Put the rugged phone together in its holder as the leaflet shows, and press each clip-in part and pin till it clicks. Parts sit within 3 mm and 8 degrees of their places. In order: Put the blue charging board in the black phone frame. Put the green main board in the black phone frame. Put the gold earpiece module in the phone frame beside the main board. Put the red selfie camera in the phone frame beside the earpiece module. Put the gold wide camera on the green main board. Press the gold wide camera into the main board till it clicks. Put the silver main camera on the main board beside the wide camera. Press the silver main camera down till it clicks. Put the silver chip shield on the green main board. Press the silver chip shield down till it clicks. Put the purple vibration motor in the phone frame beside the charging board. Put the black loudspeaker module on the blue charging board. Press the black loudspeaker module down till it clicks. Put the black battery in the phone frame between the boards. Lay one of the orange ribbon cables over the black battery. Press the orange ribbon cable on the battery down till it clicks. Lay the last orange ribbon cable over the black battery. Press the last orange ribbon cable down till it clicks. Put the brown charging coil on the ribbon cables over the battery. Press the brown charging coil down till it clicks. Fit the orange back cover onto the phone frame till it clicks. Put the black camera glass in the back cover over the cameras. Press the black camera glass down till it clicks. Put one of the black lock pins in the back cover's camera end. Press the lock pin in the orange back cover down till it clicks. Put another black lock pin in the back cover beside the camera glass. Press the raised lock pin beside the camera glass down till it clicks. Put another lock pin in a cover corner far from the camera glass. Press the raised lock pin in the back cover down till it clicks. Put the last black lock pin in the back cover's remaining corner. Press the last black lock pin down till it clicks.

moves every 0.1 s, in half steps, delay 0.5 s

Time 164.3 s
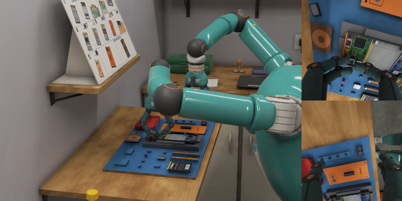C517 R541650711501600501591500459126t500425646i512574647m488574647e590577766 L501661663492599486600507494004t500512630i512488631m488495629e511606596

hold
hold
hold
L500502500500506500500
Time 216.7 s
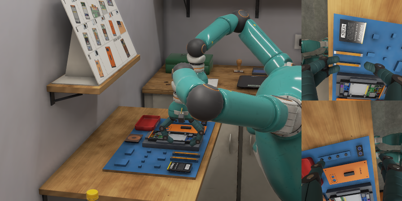C517 R541651711501600501591500459126t500425646i512574647m488574647e590577766 L521655626499600503400499493053t500536633i512465634m488466634e532595550

L495516469499416497500
L495518471499424497500
L497524476499440497500
L497526484501458498500
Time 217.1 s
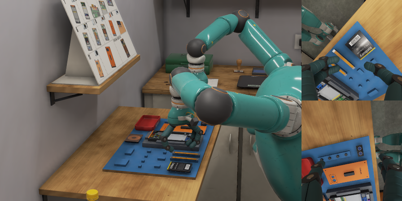C517 R541651711501600501591500459126t500425646i512574647m488574647e590577766 L520657619500600502426502433053t500536633i512465634m488466634e538595545

L498522493500478500500
L499516497
L500510500500500500500
L500506500
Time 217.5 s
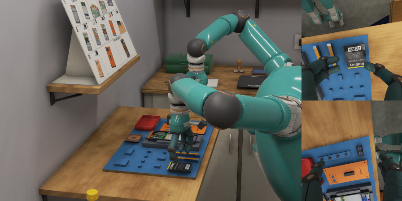C517 R541650711501600501591500459126t500425646i512574647m488574647e590577766 L519660613500600502464502407053t500536633i512465634m488466634e541596541

hold
L500502500
hold
hold
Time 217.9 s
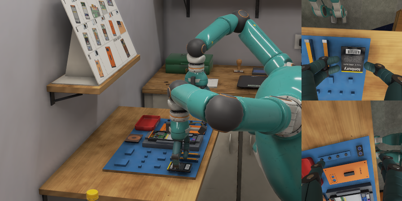C517 R541651711501600501591500459126t500425646i512574647m488574647e590577766 L519664612501600502474502404053t500536633i512465634m488466634e542597540

hold
L500496500500516500500
L500492500500536500500
L500494500499554502500
L500496500499568502500
L501496498497578501500
